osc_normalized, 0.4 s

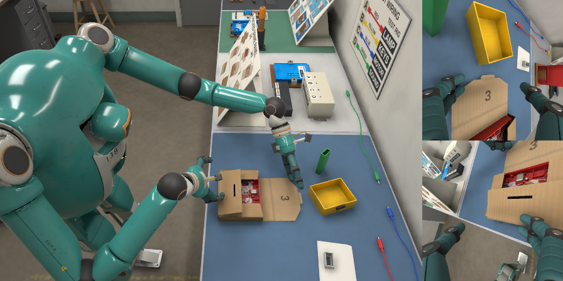R 420 14 78, 31 67 -67, 35 -74 -58, 94, tips 0 -57 146, 12 55 147, -12 52 147. L 677 57 58, 39 -59 -71, 4 -76 65, 97, tips 0 57 146, 12 -56 147, -12 -57 147. Base. Camera 534 -596 881, -13 69 -72, 99 15 -3

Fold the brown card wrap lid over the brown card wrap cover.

[0.000, 0.000, 0.000, 0.000, 0.000, 0.000, -0.66, 0.000, 0.000, 0.000, 0.000, 0.006, -0.002, 0.000, 0.023, -0.003, -0.031, -0.005, 0.103, 0.000, 0.000, 0.000, -0.50, 0.000, 0.000, 0.000, 0.000, 0.000, 0.000, 0.000, 0.007, 0.003, 0.000, 0.000, 0.000]
